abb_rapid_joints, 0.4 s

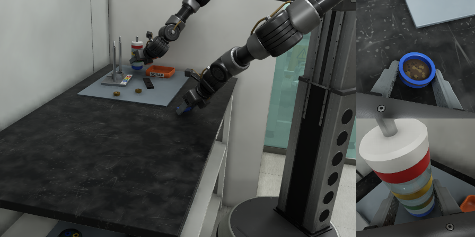R joints 7 60 -51 73 1 -72 -49, 344 -751 849, 8 -86 -50, -100 -9 0, 53. L joints 52 -12 -121 61 -11 -17 -104, 398 -218 798, 16 -63 -76, -97 -26 0, 53. Torso joints 900. Base. Camera 1145 935 1348, -49 -78 -39, -86 51 4
T_ROB_R: MoveAbsJ [7.2,60.4,-51.3,73.2,1.5,-71.9,-48.9], vmax, fine, tool0;
T_ROB_R: g_MoveTo 53.2;
T_ROB_L: MoveAbsJ [52.2,-12.0,-121.0,60.9,-10.7,-17.1,-104.2], vmax, fine, tool0;
T_ROB_L: g_MoveTo 53.0;
Set_torso [900.1];
Set_base [0.0,0.0,0.0];

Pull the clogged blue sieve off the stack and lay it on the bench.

T_ROB_R: MoveAbsJ [7.1,60.5,-51.4,73.4,1.6,-72.1,-48.8], vmax, fine, tool0;
T_ROB_R: g_MoveTo 44.8;
T_ROB_L: MoveAbsJ [52.2,-12.1,-121.0,60.7,-10.8,-17.0,-104.2], vmax, fine, tool0;
T_ROB_L: g_MoveTo 68.0;
